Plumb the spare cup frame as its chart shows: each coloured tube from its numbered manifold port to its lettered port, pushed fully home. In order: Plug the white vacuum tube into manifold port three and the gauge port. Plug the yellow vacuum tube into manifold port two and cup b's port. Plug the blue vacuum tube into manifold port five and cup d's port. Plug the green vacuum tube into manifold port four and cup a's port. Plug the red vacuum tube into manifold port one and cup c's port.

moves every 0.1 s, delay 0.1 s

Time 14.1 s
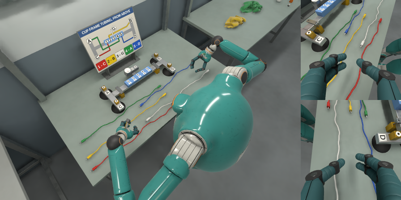C558 R587733465455586477434485574021t500480644i512518646m488518646e674698438 L477729350521574564590511458019t500520645i512483646m488483646e489702241

R544509525505498489500t500497502i500504501m500504501 L527515530488508504500t500502501
R542510524504499489500 L526515528486509505500
R539509521504500490500i500504501m500504501 L526513527486509506500
R533509518503500491500 L523512523486509506500
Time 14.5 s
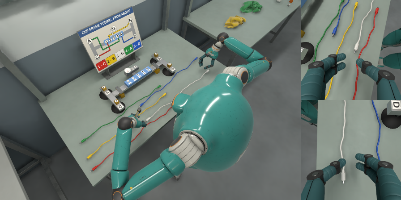C558 R606738476470594482431491572022t500480645i512519646m488519646e677692436 L488736363522586546583508445023t500521646i512481646m488481646e475705260

R527509514503500491500 L521512519486510506500
R520509509502500492500 L517512515486510507500
R513509505501501493500 L513511512487510507500
R507508503501501494500 L508509508489508506500
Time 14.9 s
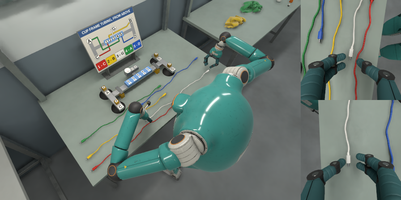C558 R617742482481597486430497572023t500480645i512520646m488520646e679689435 L497742370518595524574503432023t500521646i512481646m488481646e467708284

R502506501501501496500 L505506504492506504500
L502503501496503502500
R499501499 L500501500499501501500
L500500500
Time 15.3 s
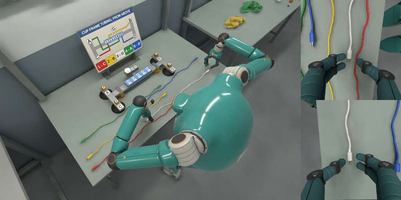C558 R619744482486598487431500573023t500480645i512520646m488520646e678688436 L498744372514598513568500427023t500521646i512481646m488481646e465707296

hold
hold
hold
R498506498504501496500 L503507504497501504500
R497513495508502493500 L505514508495502509500e499498525
